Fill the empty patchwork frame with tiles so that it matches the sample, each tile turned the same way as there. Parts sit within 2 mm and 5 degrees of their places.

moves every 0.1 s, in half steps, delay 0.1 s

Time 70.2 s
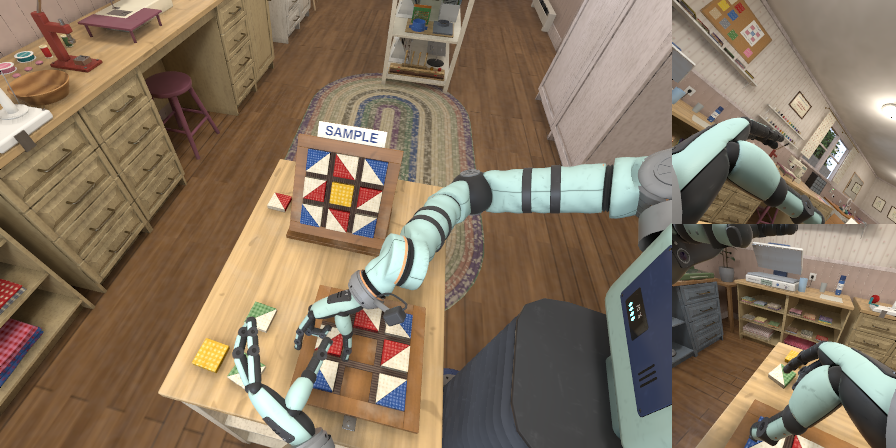C550 R497641299487581443402499521045t513500605i513579605m506536562e573623376 L487604291516486598595530489081t513510603i518411604m503411605e544626187

R500464502e515476479 L500462502e497448503
R501464502e516480477 L500464502e497448503
R502472500e519484474 L501472502e499452504
Re516496475 Le499466504
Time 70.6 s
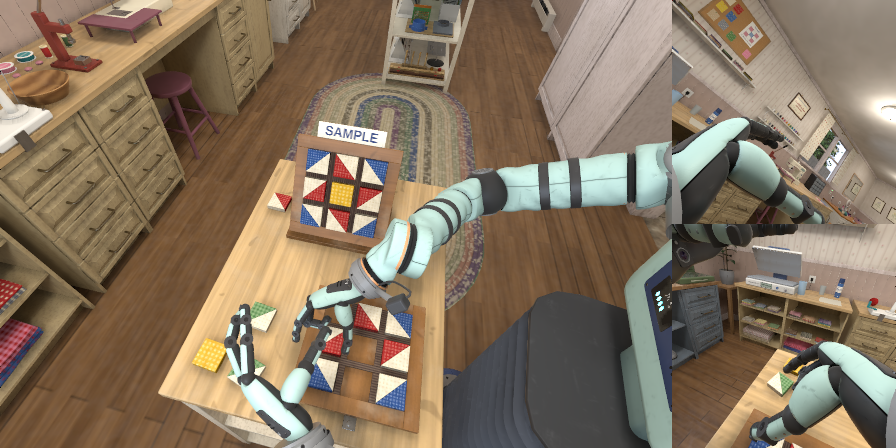C550 R497633300487581443402499521045t513500605i513579605m506536562e577618371 L487597291516486598595530489081t513510603i518411604m503411605e544614188

L502498500500500498500
hold
hold
hold
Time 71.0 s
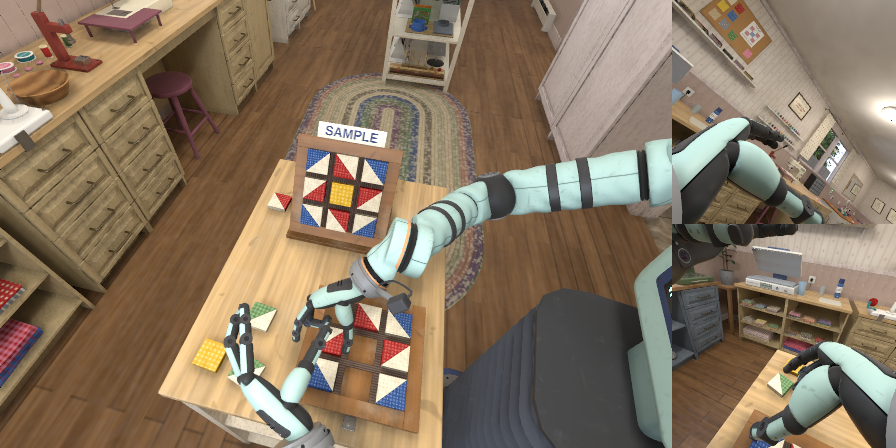C550 R497633299487581443402499521045t513500605i513579605m506536562e579618368 L487596291516485598595529489081t513510603i518411604m503411605e544610188

R504494501500500500500
L506494501 B499502498
B498505493
B496510488
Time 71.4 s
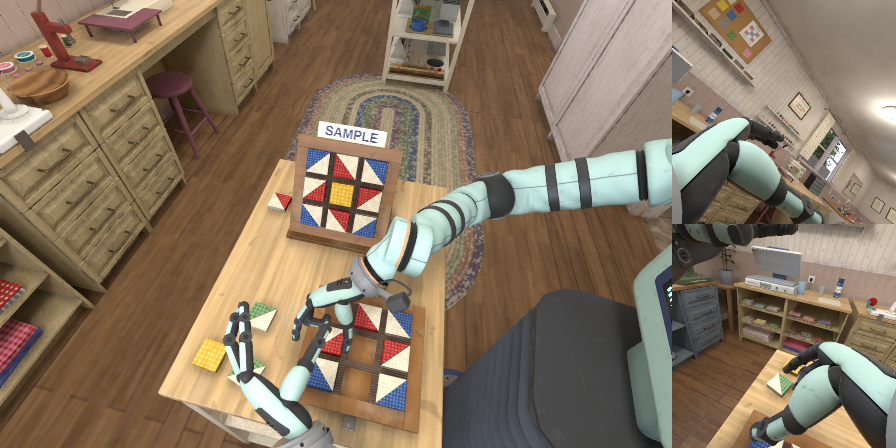C550 R497633300486581443402499522045t513500605i513579605m506536562e580618368 L487596292517486598595529488081t513510603i518411604m503411605e544610188

B494515483
B492519477
B490523472
B489527467
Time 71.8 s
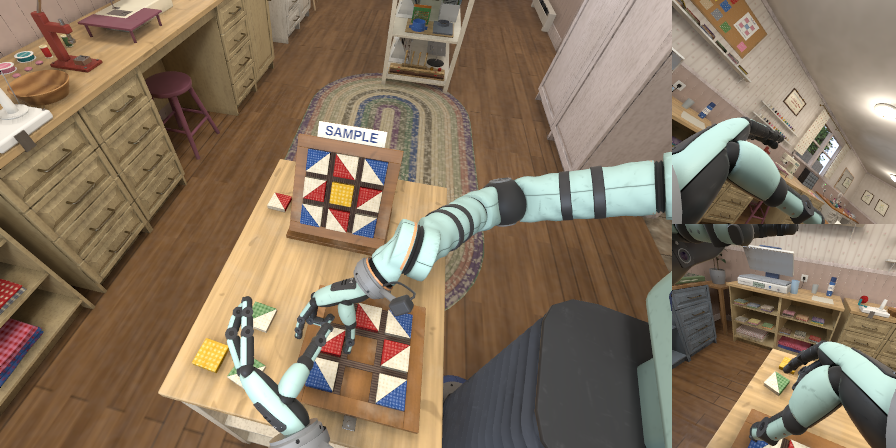C550 R498633300483581444404499528045t513500605i513579605m506536562e584618364 L487596293523486596594529482081t513510603i518411604m503411605e539610186

B488532461
B486536457
B484540452
B483543448
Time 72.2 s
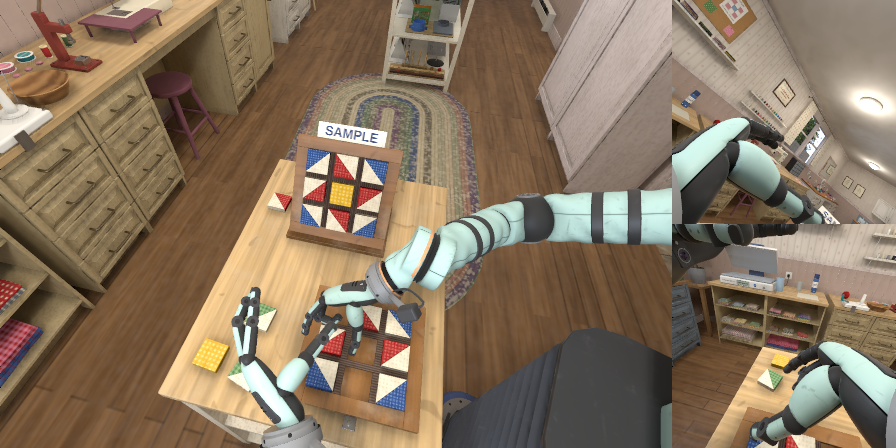C550 R500633300476581446408499540045t513500605i513579605m506536562e593618353 L489596295534486593591529471081t513510603i518411604m503411605e527610182

B482547444
B481550440
B481553436
B480556433
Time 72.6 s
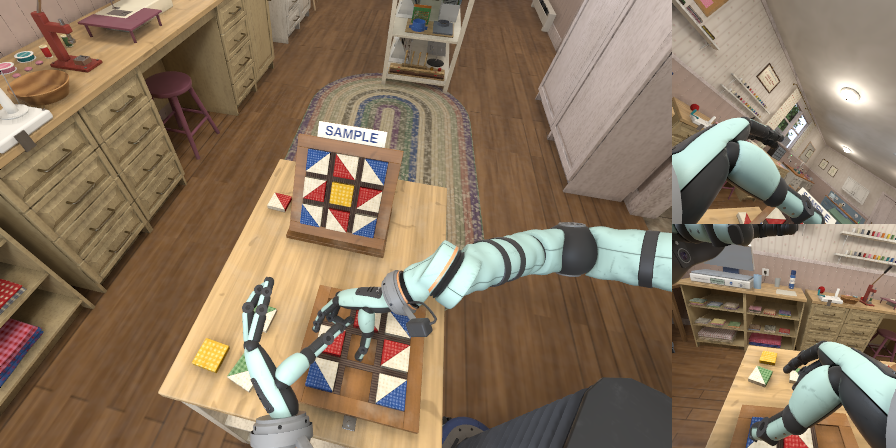C550 R504633300467581451417499555045t513500605i513579605m506536562e604618336 L492596296550486585584529455081t513510603i518411604m503411605e510610179

R500498500 B478559430
B478561428
B478563425
B477565423
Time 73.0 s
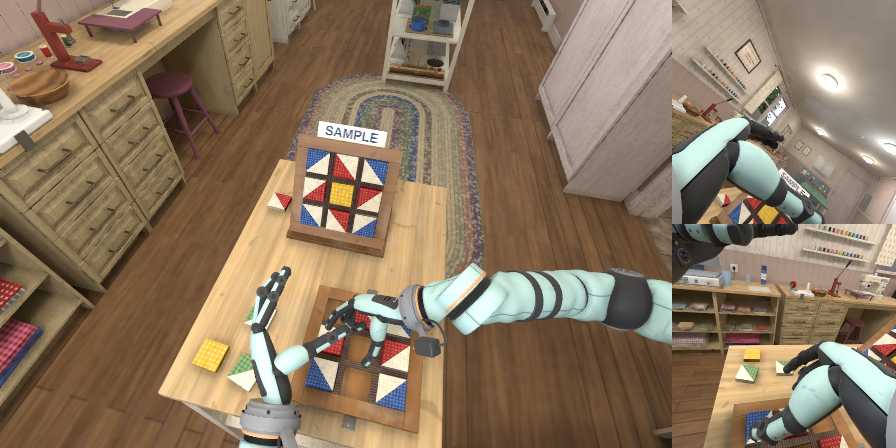C550 R508633299457581460431499572045t513500605i513579605m506536562e613618313 L495596298568486572572529437081t513510603i518411604m503411605e487610179

B476566422
B476567420
B476568419
B476569418
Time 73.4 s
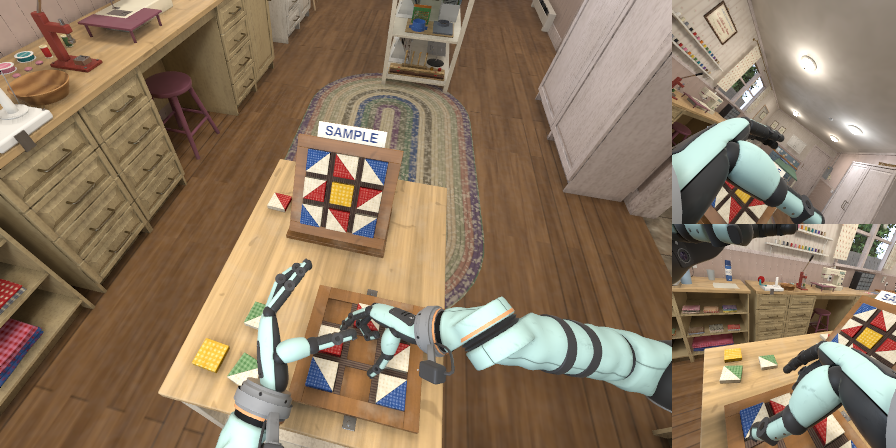C550 R512633297448581472451499587045t513500605i513579605m506536562e618618284 L499596299584485553555529421081t513510603i518411604m503411605e463610186

B476569418
B476568418
B476568419
L502498499500500502500 B476568420
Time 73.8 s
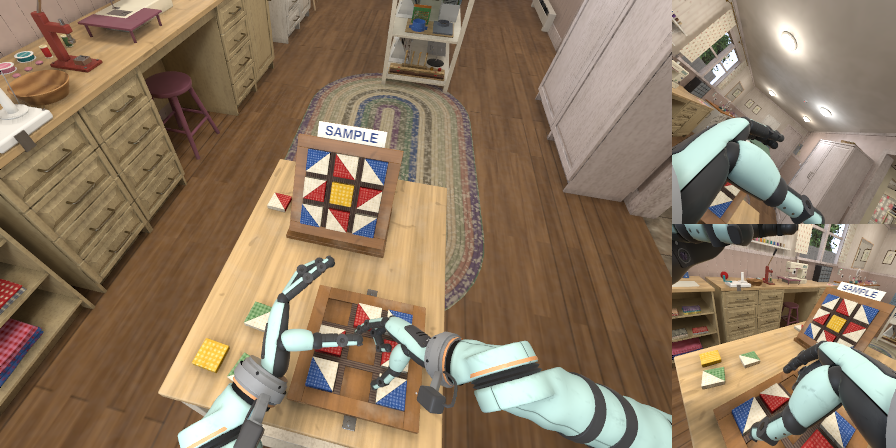C550 R515633294443581486475499597045t513500605i513579605m506536562e615618255 L504596299594485530533529410081t513510603i518411604m503411605e440610199

B477566422
L502496499 B477565423
B477563425
B478561427
